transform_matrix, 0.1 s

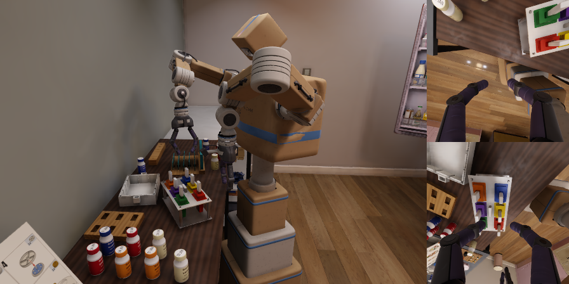R 351 -47 244, -1 22 -97, -99 -11 -2, 44, tips 0 -31 146, 0 30 147. L 279 236 220, 0 0 -100, -9 -100 0, 34, tips 0 26 146, 0 -25 146. Base. Camera 596 1013 683, -31 -89 -35, -94 33 -1
right matrix: 0.112 -0.994 -0.010 0.351 -0.968 -0.112 0.224 -0.047 -0.223 -0.015 -0.975 0.244; gripper: 0.044; thumb: 0.000 -0.031 0.146; index: 0.000 0.030 0.147
left matrix: 0.996 -0.091 0.002 0.279 -0.091 -0.996 -0.003 0.236 0.003 0.003 -1.000 0.220; gripper: 0.034; thumb: 0.000 0.026 0.146; index: 0.000 -0.025 0.146
base: 0.000 0.000 0.000

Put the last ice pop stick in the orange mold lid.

done
